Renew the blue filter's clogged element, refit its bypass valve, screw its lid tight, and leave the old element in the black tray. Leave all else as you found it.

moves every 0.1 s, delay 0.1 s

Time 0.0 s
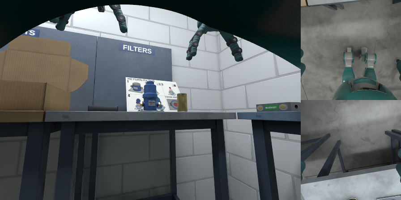C493 R549460326500600500401500488126t500425646i512574647m488574647e606436294 L467448309500600501599500513126t500575645i512426647m488426647e408425279 E493493

hold
R500497500 L500497500
R500491499e500491498 L500491499e501493499
R500484498e500482496 L500484498e501484497
R500477498501500500500e499478496 L500478498501500500500e502478496
R500474500e497478498 L500474500e504477496
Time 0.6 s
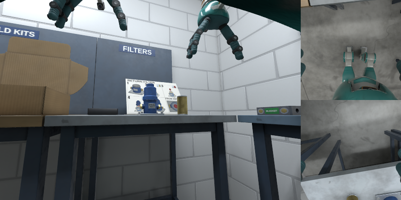C493 R549458325500600500401500488126t500425646i512574647m488574647e605435293 L467447309500600501599500513126t500575645i512426647m488426647e408425278 E493493

R500475501e497478498 L500475501e504477496
R500479501e498479497 L500479500e502479496
R500481500e499480497 L500481500e501481497
R500481500e499480498 L500480500e502480497
R500479500e499479498 L500479500e502478496
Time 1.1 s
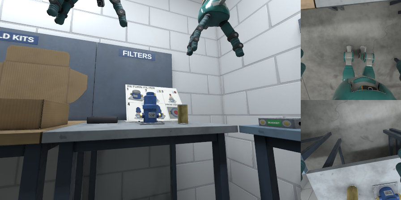C493 R549457325500600500401500488126t500425646i512574647m488574647e604434291 L467445308500600501599500513126t500575645i512426647m488426647e410424275 E493493

R500479500e498479498 L500479500e502479497
R500481501e499480498 L500481501e501481498
R500487501e501481497 L500487501e499483498
R499495502499500500500e501489499 L500495502499500500500e499490499
hold
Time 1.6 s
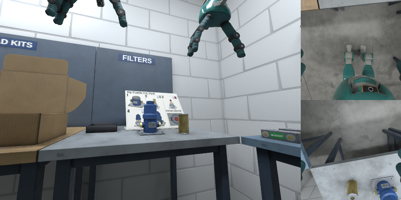C493 R549459324500600500401500488126t500425646i512574647m488574647e604435289 L467447307500600501599500513126t500575645i512426647m488426647e410425273 E493493

hold
hold
hold
E500537
hold
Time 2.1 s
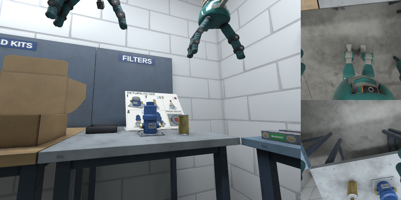C494 R549458324500600499401500488126t500425646i512574647m488574647e604434288 L467447307500600500599500513126t500575645i512426647m488426647e410424273 E493494

hold
hold
hold
hold
hold
B503498501
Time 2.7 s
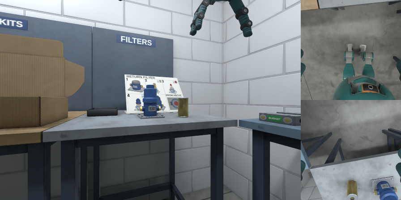C500 R549456323500600499401500488126t500425646i512574647m488574647e604432287 L467444306500600500599500512126t500575645i512426647m488426647e411422272 E493500

B510493503
B519486505
B528480508
B536474510
B542470511
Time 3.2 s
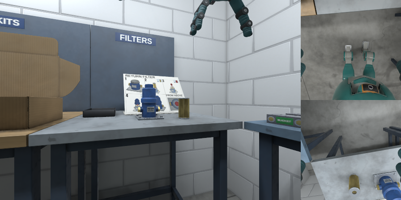C500 R549456323501600500401501488126t500425646i512574647m488574647e604432288 L467444306500600501599499512126t500575645i512426647m488426647e411422272 E493500

B545468512
B547467513
R500500500 B547467513
B545468512
B542471511
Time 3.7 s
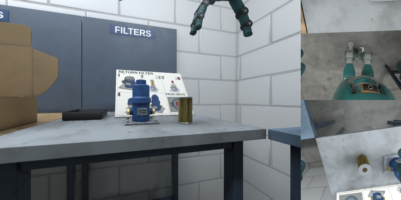C500 R549456323501600499401500488126t500425646i512574647m488574647e603432284 L467444306500600500599500512126t500575645i512426647m488426647e409422269 E493500

B536475510
B529480509
B521485506
B512491503
hold
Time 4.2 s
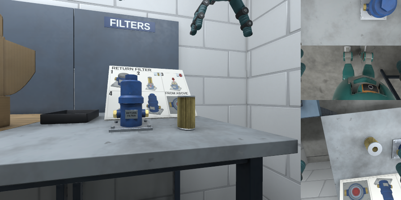C500 R549456323500600499401500488126t500425646i512574647m488574647e604432287 L468444306500600500599500512126t500575645i512426647m488426647e410422271 E493500

hold
hold
hold
hold
hold
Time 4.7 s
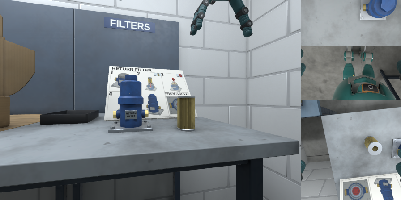C500 R549456323501600499401500488126t500425646i512574647m488574647e604432287 L468444306500600500599500512126t500575645i512426647m488426647e410422272 E493500

hold
R490502501500501500500t500502500i500498500m500498500 L495503500t500497500i500503500m500503500
R479505503500503500500t500511500i500489500m500489500 L490508502t500489500i500511500m500511500
R465509505500505500500t500512500i500488500m500488500 L483513503t500488500i500512500m500512500
R454511505500507500500t500510499i500489499m500489499 L477516503t500490500i500511500m500511500
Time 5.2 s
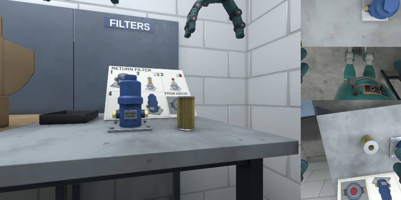C500 R540458324500600500400500492113t500434646i512564647m488564647e598431291 L463447307500600500599500512113t500566646i512436647m488436647e406424271 E493500

R449512506500507500500t500507499i500496499m500496499 L473519504t500492500i500504500m500504500
R447513506500507501500t500506500i500496500m500496500 L470522504t500494500i500504500m500504500
R447513507500508501500t500499501i500497500m500497500 L468523504t500499500i500501500m500501500
R447513507500508500500t500510502i500486501m500486501 L468523504t500497502i500509501m500509501
R447513506501507500500t500502500i500498500m500498500e455496509 L469523505t500502500i500502500m500502500e478513488
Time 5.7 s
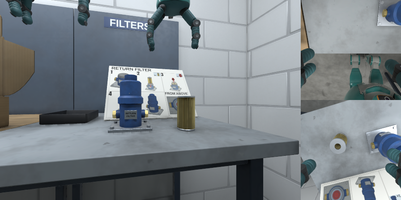C500 R515464327501600499400501505100t500440646i512557647m488557647e581429298 L449458309500600501599500512100t500559646i512441647m488441647e396431268 E493500

R447513506501507501500t500507500i500495500m500495500 L470523504499499500500t500494500i500505500m500505500e480512487
R449511506501507501500t500497499i500505500m500505500 L473520503t500479499i500514500m500514500
R454511506500507501500 L477517503t500499500i500501500m500501500
R464509504500506501500t500497499e466498498 L483512503t500506499i500495499m500495499
R476506503e476495495 L489508502
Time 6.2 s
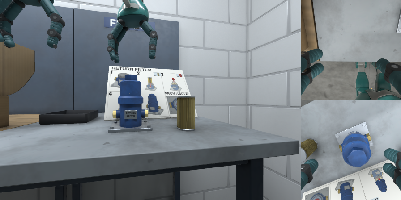C500 R486471331500600499402500520095t500443646i512556647m488556647e552429301 L434469311500600500599500513086t500552647i512449647m488449647e384439261 E493500

R488502502501501500500e488496495 L495504500
Li500498500m500498500
hold
hold
R504506503500503500500e504495497
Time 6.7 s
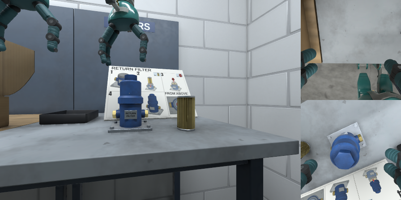C500 R483472331500600500402500520096t500443645i512556647m488556647e549428300 L432470311500600500599500513096t500557646i512444647m488444647e383439261 E493500

R508512506500506500500e506489493
R511515508500508500500e506486491
R511517509500509500500t500507500i500497499m500497499e504486490
R506517506500508501500i500490499m500490499e500487490
R502518502500506500500e496490491
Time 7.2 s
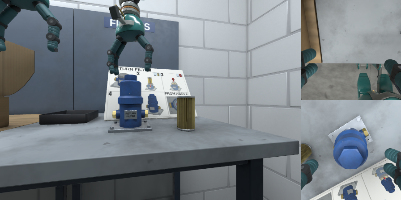C500 R487480335500600500406500534087t500448645i512552647m488552647e551421296 L432470311500600500599500513096t500557646i512444647m488444647e383439261 E493500

R500518500500504500500t500502500i500495500m500495500e493491492
R500518500500504500500i500498500m500498500e493492492
R500517500500505500500t500501500e492494493
R500516500500505500500t500503500e492495494
R500513500500503500500t500502500i500497500m500497500e493496495
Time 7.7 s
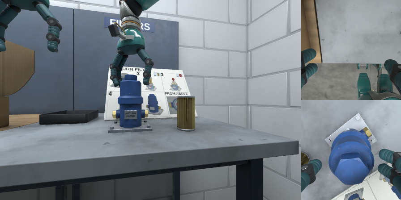C500 R487490335500600500409500542079t500450645i512547646m488547646e547418292 L432470311500600500599500513096t500557646i512444647m488444647e383439261 E493500

R501510500500502500500t500507500i500493500m500493500e495498497
R500506500t500502500i500498500m500498500e497499498
Ri500502500m500502500
Rt500498500
Rt500502500i500495500m500495500
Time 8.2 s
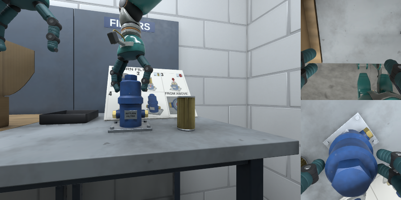C500 R487492335500600500410500544074t500454645i512545646m488545646e545417291 L432470311500600500599500513096t500557646i512444647m488444647e383439261 E493500

Rt500505500i500495500m500495500
Ri500495500m500495500
Rt500505500i500495500m500495500
Rt500505500i500495500m500495500
Rt500505500i500495500m500495500
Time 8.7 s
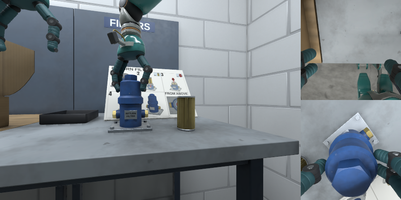C500 R487492335500600500410500544061t500460645i512538646m488538646e545417291 L432470311500600500599500513096t500557646i512444647m488444647e383439261 E493500

Rt500505500i500500501m500499500
Rt500507499i500495500m500495500
Rt500521495i500483497m500484497
Rt500534489i500472493m500473493
Rt500536487i500470492m500471492
Rt500537487i500469492m500470492
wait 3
R500500500500483500500e508507508
R500500500500465500500
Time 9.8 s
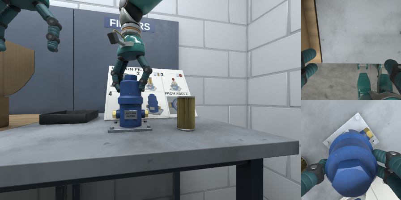C500 R487492335500600500406500535055t500463645i512536646m488536646e547418292 L432470311500600500599500513096t500557646i512444647m488444647e384439261 E493500

R500499500500452500500
R500499499500445500500e513518517
R500499499500442500500
R500499500500441500500
R500499499501441500500
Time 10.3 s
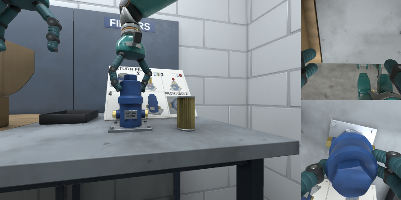C500 R487493335500600500420500439055t500463645i512536646m488536646e552426300 L432470311500600500599500513096t500557646i512444647m488444647e383439260 E493500

R500499499501441500500
R501499499500441500500
R501499499500441500500
R501499499501441500500
R501499499501441500500e502508505
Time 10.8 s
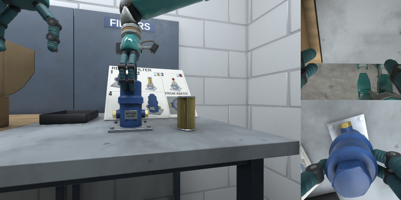C500 R487492335499600500519500402055t500463645i512536646m488536646e555433304 L432470311500600500599500513096t500557646i512444647m488444647e384439260 E493500

R501499499501441500500
R501498500501442500500
R501498500501442500500
R501498500501441500500
R501498500501441500500e502503501
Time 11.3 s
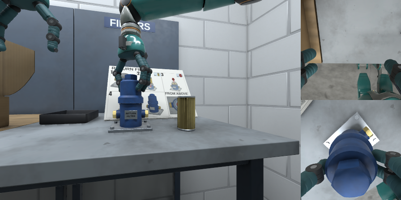C500 R487492335500600500596500473055t500463645i512536646m488535646e556439307 L432470311500600500599500513096t500557646i512444647m488444647e384439261 E493500

R502498500501441500500
R501498500501441501500e503504502
R501498501500441501500
R501498501500442500500
R501498501500442500500
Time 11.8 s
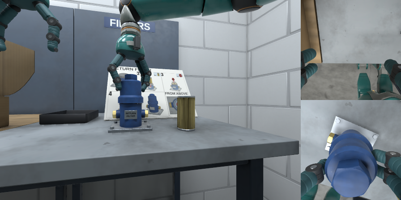C500 R487492335501600500567500574055t500463645i512536646m488535646e556442309 L432470311500600500599500513096t500557646i512444647m488444647e384439261 E493500

R501498501500441501500e502505502
R501498501500441501500
R501498501501441500500
R501498501500441500500
R500498501500442500500
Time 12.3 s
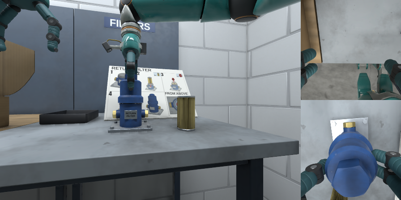C500 R487492335500600500463500593055t500463645i512536646m488535646e556446310 L432470311500600500599500513096t500557646i512444647m488444647e384439261 E493500

R500498500500443500500
R500498500500449500500e500501500
R500498500500458500500
R500498500500475500500
L500500500
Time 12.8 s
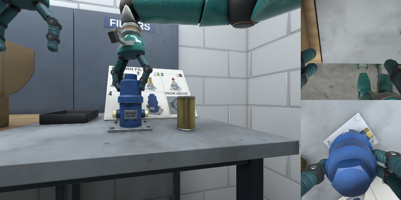C500 R487492335500600500407500536055t500463645i512536647m488536646e556449311 L432470311500600500599500513096t500557646i512444647m488444647e384439261 E493500

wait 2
Rt500520496i500484497m500485497
Rt500501500i500499500m500499500
Rt500499500i500501500m500501500
Rt500498500i500502500m500502500
Rt500497500i500503500m500503500
Rt500497500i500503500m500503500
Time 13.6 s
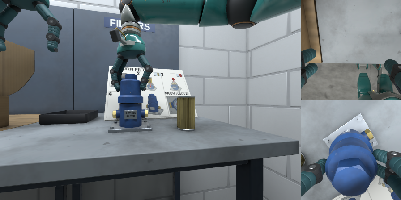C500 R487492335500600500407500536061t500460645i512539647m488538646e556448311 L432470311500600500599500513096t500557646i512444647m488444647e383439261 E493500

Ri500503500
Rm500502500
R500500500500509500500i500501500
R500500500500525500500
R500500500500541500500
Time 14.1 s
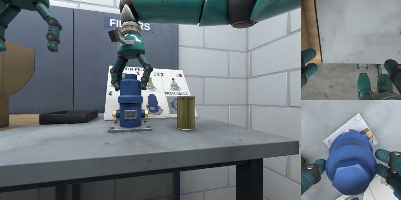C500 R487492335500600500414500551066t500458645i512542647m488541646e556448311 L432470311500600500599500513096t500557646i512444647m488444647e383439261 E493500

R500500500500552500500
R500500500500557500500
R500500500500558500500
R500500500499558500500
R500500500499559501500
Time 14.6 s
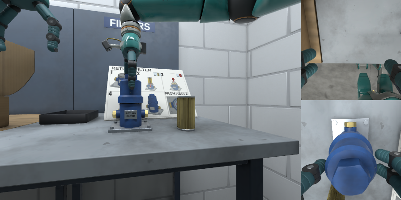C500 R487492335500600500501500600066t500458645i512542647m488541646e556445310 L432470311500600500599500513096t500557646i512444647m488444647e383439261 E493500

R500500500500559500500
R500500500500559500500e500490496
R500500500500559500500
R500500500500559500500
R500500500499558500500
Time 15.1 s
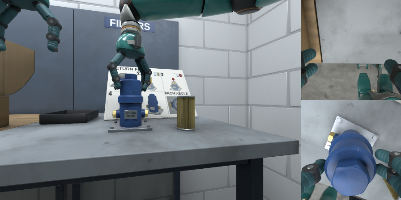C500 R487492335500600500590500543066t500458645i512542647m488541646e556441308 L432470311500600500599500513096t500557646i512444647m488444647e383439261 E493500

R500500500499558500500e500490495
R500500500500559500500
R500499500500559500500
R500500500500559500500
R500500500500559500500
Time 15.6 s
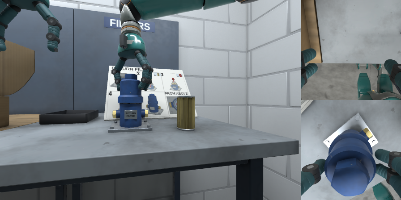C500 R487491335500600500579500439066t500458645i512542647m488541646e556436306 L432470311500600500599500513096t500557646i512444647m488444647e383439261 E493500

R500500499499558500500e498489494
R500500500499558500500
R500500500500559500500
R499500500500559500500
R500500500500559500500e495487492
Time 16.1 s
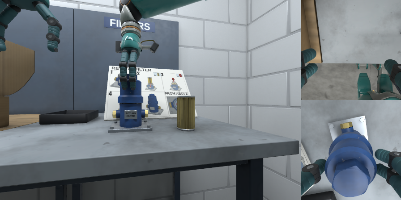C500 R487492335500600500492500400066t500458645i512542647m488541646e555432303 L432470311500600500599500513096t500557646i512444647m488444647e384439261 E493500

R500500500500559500500
R500500500500558500500
R500500500499558500500
R500500500499559500500
R500500500500559500500e493486489
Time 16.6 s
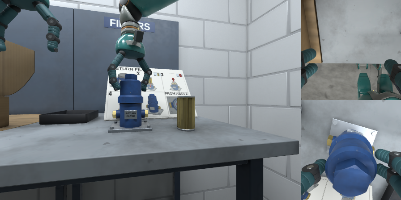C500 R487492335500600500407500463066t500458645i512542647m488541646e552426299 L432470311500600500599500513096t500557646i512444647m488444647e383439261 E493500

R500500500500551500500
R500500500500538500500
R500501500500529500500e492490490
R500500500500521500500t500505500i500495500m500495500e485484483
R500499499500511500500
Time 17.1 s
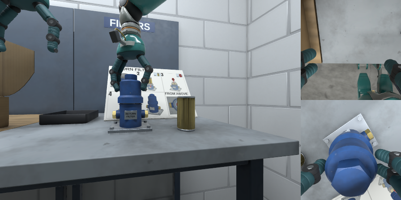C500 R487492335500600500409500542065t500458645i512541647m488540646e546418292 L432470311500600500599500513096t500557646i512444647m488444647e383439260 E493500

R500499500t500505500i500495500m500495500
Rt500499500i500495500m500499500
Rt500511499i500492499m500492499
Rt500526494i500481496m500481496
R500500500t500538487i500472493m500472493
Rt500537487i500471493m500472493
Rt500538486i500470492m500470492
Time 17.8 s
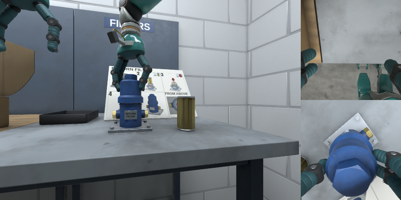C500 R487492335500600500410500544056t500463645i512537647m488536646e546417291 L432470311500600500599500513096t500557646i512444647m488444647e383439261 E493500

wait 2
R499500500500483500500e506506506
R499499500500465500500
R499499500500452500500
R499499500500445500500e515518516
R499499499500442500500
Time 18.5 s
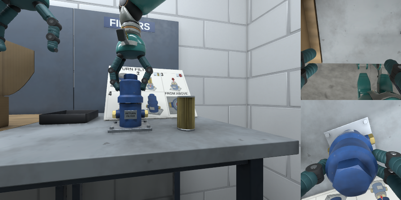C500 R487492335500600500400500501056t500463645i512537647m488536646e549420295 L432470311500600500599500513096t500557646i512444647m488444647e383439260 E493500

R499499499500441500500
R499499499501441500500
R500499499501441500500
R500499499500441500500
R500499499500441500500
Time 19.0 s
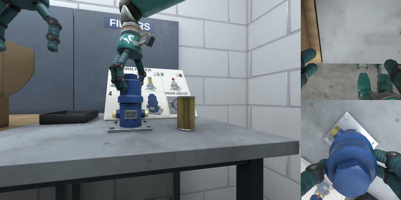C500 R487492335500600500464500407056t500463645i512537647m488536646e554430302 L432470311500600500599500513096t500557646i512444647m488444647e383439260 E493500

R500499499500441500500
R500499499501441500500e502508505
R500499499501441500500
R501499499501441500500
R501499499501441500500
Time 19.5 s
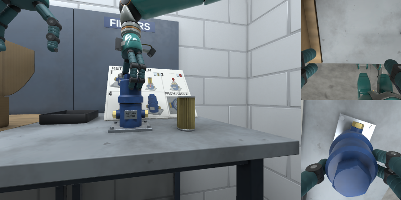C500 R487492335500600500559500420056t500463645i512537647m488536646e555435305 L432470311500600500599500513096t500557646i512444647m488444647e383439260 E493500

R501499499501441500500e502508504
R501499500501442500500e501502501
R501499500501442500500
R501499500500441500500
R501499500500441501500e502506503
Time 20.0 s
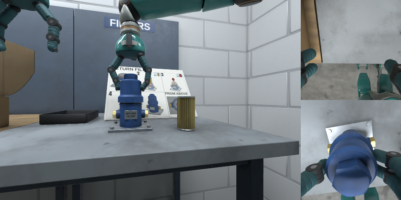C500 R487492335501600500596499528056t500463645i512537647m488536646e556440308 L432470311500600500599500513096t500557646i512444647m488444647e384439261 E493500

R501499500500441501500
R501499501501441500500
R501499501500441500500
R501499501500442501500
R500499501500442501500
